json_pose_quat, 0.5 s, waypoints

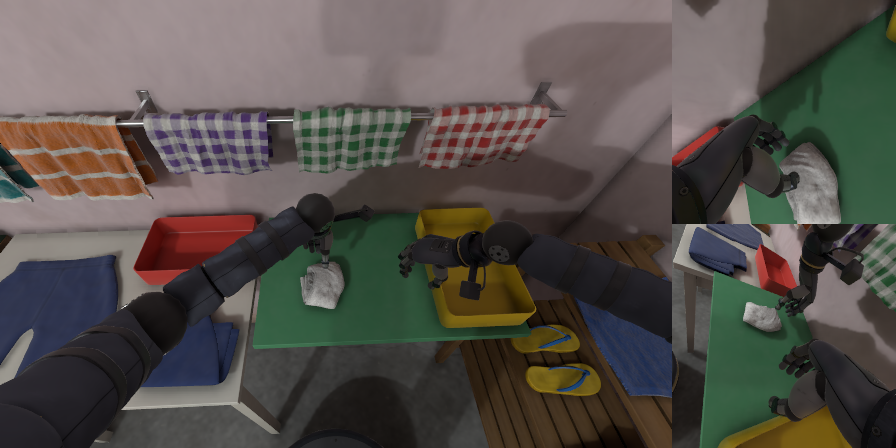R 472 -186 934, 0 0 -100, 56 83 0, 43, tips 15 18 124, 21 76 126, 4 76 126, -13 77 121, -27 79 109. L 558 29 895, -26 -4 -96, -95 -14 27, 42, tips 15 -18 124, 21 -75 125, 4 -76 125, -13 -76 122, -27 -78 109. Base. Head 0 50. Camera 127 -1 1534, 64 0 -77, 0 -100 0
{"right": {"position": [0.472, -0.186, 0.934], "rotation": [0.002, 0.293, 0.956, 0.000], "gripper": 0.043, "thumb": [0.015, 0.018, 0.124], "index": [0.021, 0.076, 0.126], "middle": [0.004, 0.076, 0.126], "ring": [-0.013, 0.077, 0.121], "little": [-0.027, 0.079, 0.109]}, "left": {"position": [0.558, 0.029, 0.895], "rotation": [0.104, 0.751, -0.646, -0.087], "gripper": 0.042, "thumb": [0.015, -0.018, 0.124], "index": [0.021, -0.075, 0.125], "middle": [0.004, -0.076, 0.125], "ring": [-0.013, -0.076, 0.122], "little": [-0.027, -0.078, 0.109]}, "base": [0.000, 0.000, 0.000], "head": [0.000, 0.874]}

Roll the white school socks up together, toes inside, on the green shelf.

{"right": {"position": [0.470, -0.190, 0.933], "rotation": [0.001, 0.278, 0.961, 0.000], "gripper": 0.044, "middle": [0.004, 0.077, 0.125], "little": [-0.027, 0.078, 0.109]}, "left": {"position": [0.561, 0.020, 0.893], "rotation": [0.108, 0.762, -0.632, -0.088], "gripper": 0.043, "index": [0.021, -0.076, 0.125], "little": [-0.027, -0.079, 0.109]}, "head": [0.002, 0.874]}
